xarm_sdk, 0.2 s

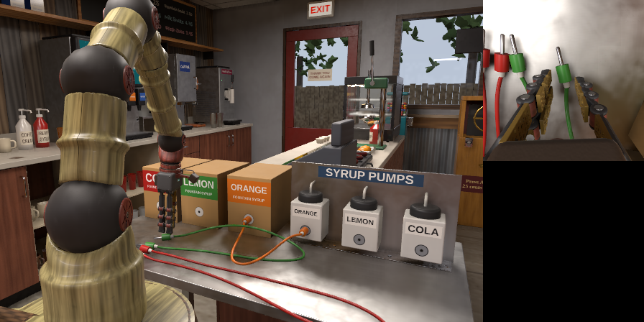R 560 164 857, -1 8 -100, 100 9 0, 33. Base. Camera -417 -403 1264, 94 31 -18, 31 -95 -1
arm.set_servo_cartesian([560.3, 164.3, 857.2, 179.9, -4.7, 95.1])
arm.set_gripper_position(213)
base.move(0.0, 0.0, 0.0)

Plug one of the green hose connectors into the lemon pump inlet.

arm.set_servo_cartesian([561.6, 163.8, 847.5, 179.8, -1.1, 101.3])
base.move(-0.1, 0.0, 0.0)
